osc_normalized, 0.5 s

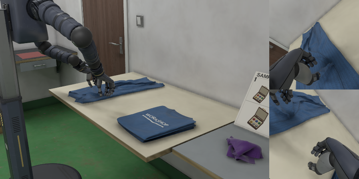R 341 -297 907, -14 -4 -99, 96 25 -14, 25, tips 15 27 124, 21 67 125, 4 67 126, -12 67 121, -28 69 109. L 418 -36 883, 11 1 -99, -99 -2 -11, 24, tips 15 -27 124, 21 -66 125, 4 -66 125, -12 -67 122, -27 -69 109. Base. Camera -461 -1734 1489, 55 77 -32, 81 -59 -2

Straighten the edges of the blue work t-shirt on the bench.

[-0.048, 0.197, -0.021, -0.003, 0.027, -0.001, 0.48, 0.000, 0.000, 0.000, 0.000, 0.000, 0.000, 0.000, 0.000, 0.000, 0.000, 0.000, 0.000, 0.000, 0.000, 0.000, -0.196, 0.379, 0.087, 0.016, 0.141, -0.215, 0.50, 0.000, 0.000, 0.000, 0.000, 0.000, 0.000, 0.000, 0.000, 0.000, 0.000, 0.000, 0.000, 0.000, 0.000, 0.000, 0.000, 0.000, 0.000]
